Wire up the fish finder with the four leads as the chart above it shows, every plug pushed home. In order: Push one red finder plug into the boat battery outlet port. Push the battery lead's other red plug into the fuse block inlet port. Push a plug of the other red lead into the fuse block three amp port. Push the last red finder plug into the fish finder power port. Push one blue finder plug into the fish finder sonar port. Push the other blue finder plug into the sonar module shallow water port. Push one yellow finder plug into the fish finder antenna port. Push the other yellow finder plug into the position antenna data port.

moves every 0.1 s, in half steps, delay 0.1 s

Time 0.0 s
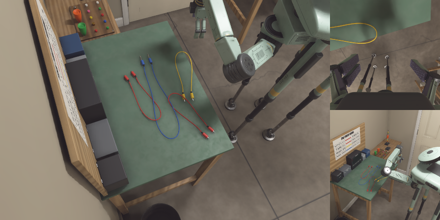C564 R549742477500600500491500600120e580711398

hold
B504499503
B514495511
B527491522
B539488531
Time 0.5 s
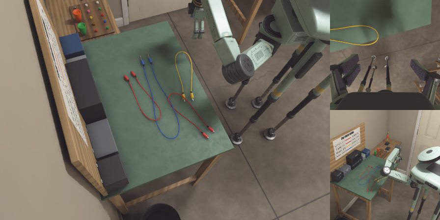C564 R545742475500600500488500599120e578711397

B549485539
B555484543
B557483545
B556483544
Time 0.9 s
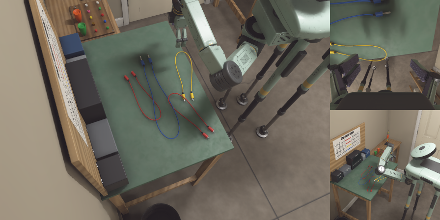C564 R522742461500600500477500597120e566711388

B550485540
B542488534
B530491525
B517494515
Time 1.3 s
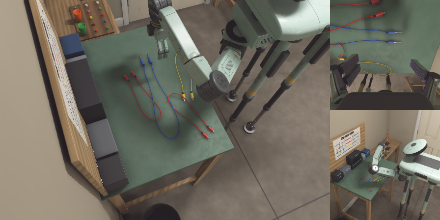C564 R502742445500600501465500594120e554711377

hold
hold
hold
hold
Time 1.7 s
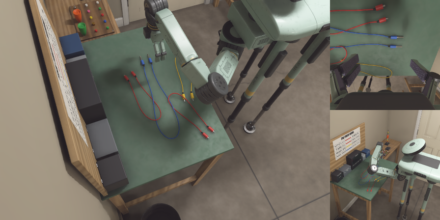C564 R500742443500600500464500593120e552711375

hold
hold
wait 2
R499502504501498501500
R496504507503496503500
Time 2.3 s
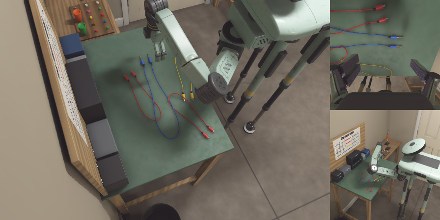C564 R500742443500600500464500593120e552711375

R496506510506494503500
R495508514510492504500e507504496
R493510519511490505500e511502494
R491510521513488507500e510502496
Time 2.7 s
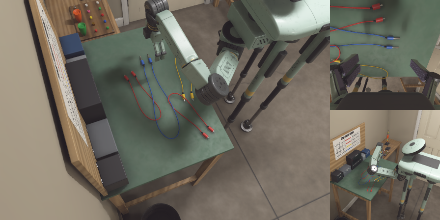C564 R499744445497600506459494591120e552712374

R488512527514486508500e510506493
R488512530517484508500e511508491
R487512534521482509500e512512490
R485510539524480509500e515510490
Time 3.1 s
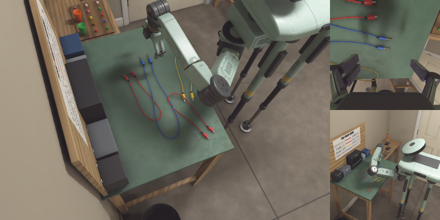C564 R496746452490598516450481584120e554713373

R485508541528478508500e520510488
R486504544531476508500e520512488
R486502547534476508500e520514488
R486498550536474506500e520512488
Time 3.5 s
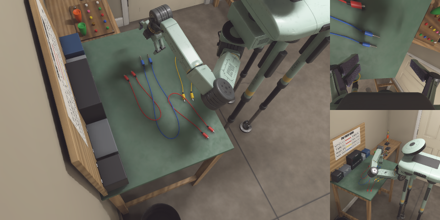C564 R493748461480592534438461568120e558715371

R487492551540474505500e521516487
R490486551543474505500e524518487
R491480550547474503500e527518487
R493474551551474502500e531518485
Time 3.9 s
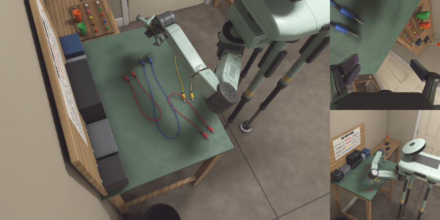C564 R490746472468578555428443540120e562717368

R497466550554476499500e528518488
R501456548558476494500e531520485
R507444542563478489500e531524485
R512430534573480481500e534530485
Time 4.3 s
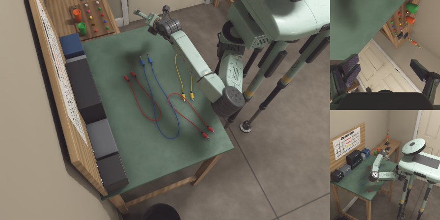C564 R490737483458552575422437500120e568720366

R512412520584480472500e539532485
R504394498594478462500e539540485
R491384469602476454500e541544486
R476382436609476449500
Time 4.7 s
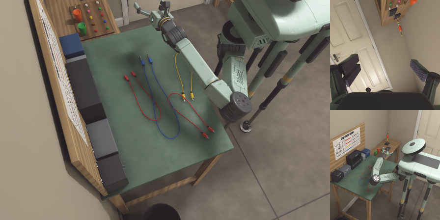C564 R492717485451510587415473455120e576725363

R462388400616472448500
R453410370615470449500e545548493
R448440346613468451500e546552492
R449474327613466451500e545548496
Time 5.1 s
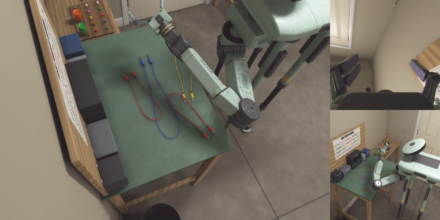C564 R483695462429467562432552449120e587734361

R457508319612464452500
R470538325606466452500
R487552352597470457500e534532502
R500546390585478463500e520526502
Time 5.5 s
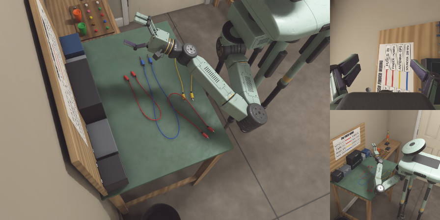C564 R475698424406468512468595500120e598743361

R508534428576488467500e514510502
R513518463567496473500e504496501
R518506487562502476500e500494500
R523504502557506477500e503492500
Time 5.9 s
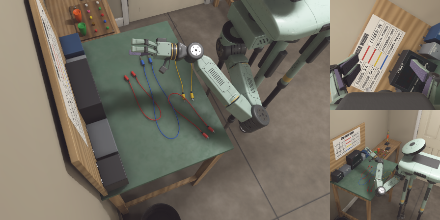C564 R477705411401490494488586550120e601746361

R527502512556508479500e501492501
R530504520555510477500e503494500
R533502526550510476500
R537506527546510475500e504496498
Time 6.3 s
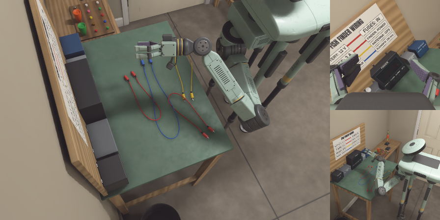C564 R483705414400509500505558581120e602746361

R537512519543508472500
R528528488540498461500
R514552430530484448500
R505574375520472439500e528452508
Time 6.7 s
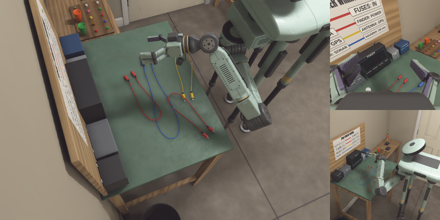C564 R490710414406532507516527595120e604743361

R512584348511466436500e533440512
R530580346506466439500e529434516
R549572356506468442500e526440516
R563564370507468446500e523446516
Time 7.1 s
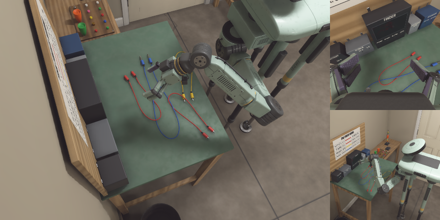C564 R494727383430571492503513599120e610733364

R572554384509470450500e522448518
R578542401509474456500e519452518
R583532413509476459500e516454518
R583524427510478463500e513458518
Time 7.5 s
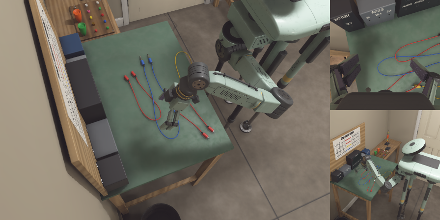C564 R510738359461591488486507599120e615723367

R581518439512482467500e512464517
R578512447511482471500e510468515
R568506457509484476500e506468514
R563502466509486479500e505472513
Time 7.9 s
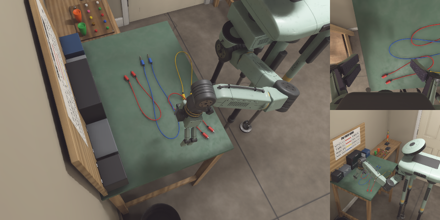C564 R528741346484598493473503596120e618715371

R556500473508488483500e506480511
R548500479505490486500e506486508
R536498485505492489500e502486507
R525498488504494493500e500488506
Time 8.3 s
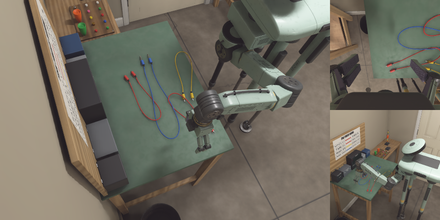C564 R539741340497600498466501594120e620711373

R515498493503498494500
R508500497
hold
R500500500
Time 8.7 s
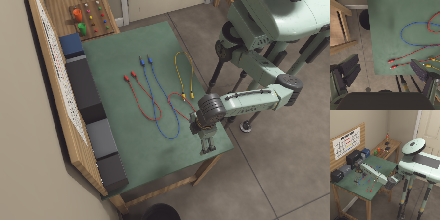C564 R542741339500600500464500593120e620709374

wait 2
R503504506500488500460
R507508510500474500460
R512510517500460500460
R515512519500452500460
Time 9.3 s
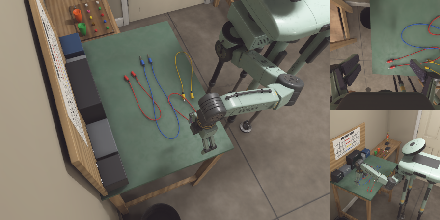C564 R543742340500600500455500590116e621709375

R519516524500446500460
R520518528500446500460e531510511
R521518531500446500460
R522520529500446500460
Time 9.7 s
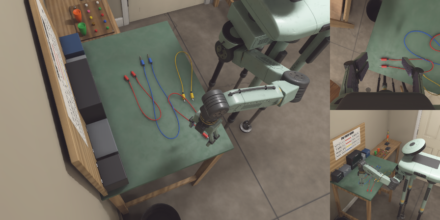C564 R547745345500600500425500566082e627709377

R522520529500446500460e530508515
R519520529501446501467e529510513
R519520526501446501500e526510514
R520522528500446500500
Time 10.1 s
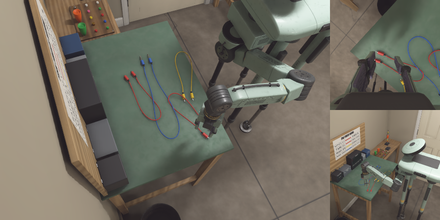C564 R551750352500600499405500530045e634711381

R520522528500446500500
R519524526503446500500e526506516
R518524525503446500500e523520508
R518526522500446500500e524514512
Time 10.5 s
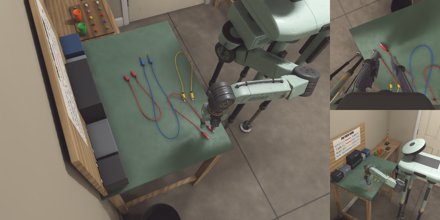C564 R556755358500600500401500489030e640711385

R516524521500446500500e520496519
R513522518500446500500e516488521
R509516511500446500500e511510505
R504512507500448500500e507516498
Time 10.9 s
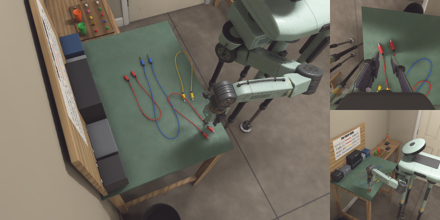C564 R559760362500600499413500450030e645712389

R502508504501458501500
R503504503500468500500
R501502501500484500500
hold
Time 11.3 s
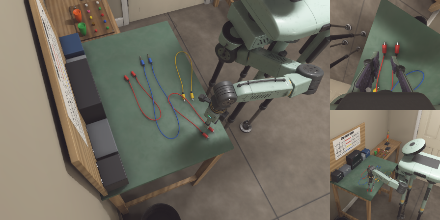C564 R560762363500600500434500425030e646713389

R500500500
hold
hold
hold
R501520501494504492500
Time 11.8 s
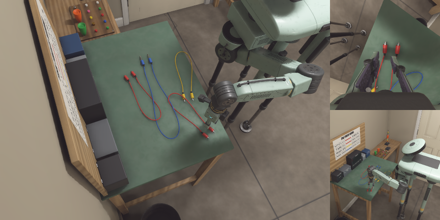C564 R560762364500600500436500423030e646713389

R503540503487506485500
R501544501484508482500e481502482
R501536499485506483500e481516474
R500526500491504489500e490518479
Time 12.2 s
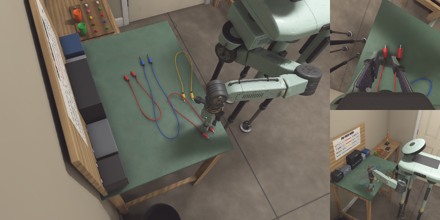C564 R560769364510599491432500427030e643712387

R500518500
hold
R500510500499500501470
R500510500499500501500
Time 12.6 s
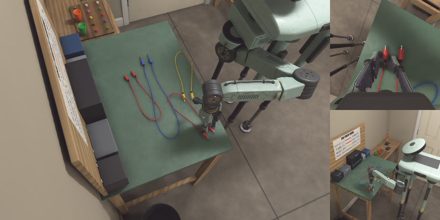C564 R560772364514598488431501427030e641714384

hold
hold
hold
hold
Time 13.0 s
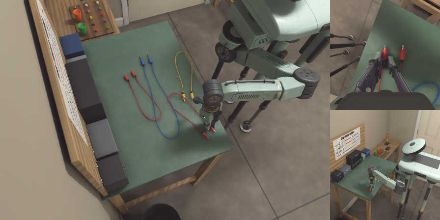C564 R561772364514598488431501428014e642715385

hold
hold
R493492493
R490474490499500501500
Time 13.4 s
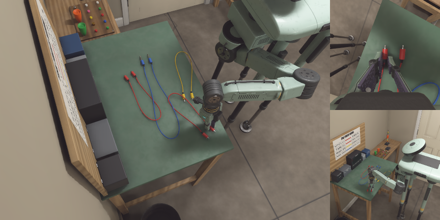C564 R561772364514598488431501428013e642715384

R488448492500512500500
R483430489500526500500
R468424478500540500500e471480489
R451428467500552500500e458486477
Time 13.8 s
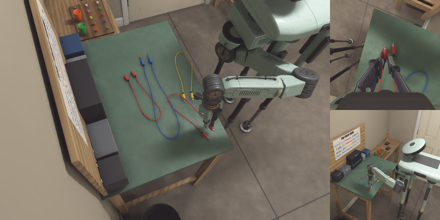C564 R557760362511598486422500437013e640712384

R432452455500558500500e444496463
R418476447500560500500e432506455
R412494444500560500500e430516455
R412498444499560501500e431520459
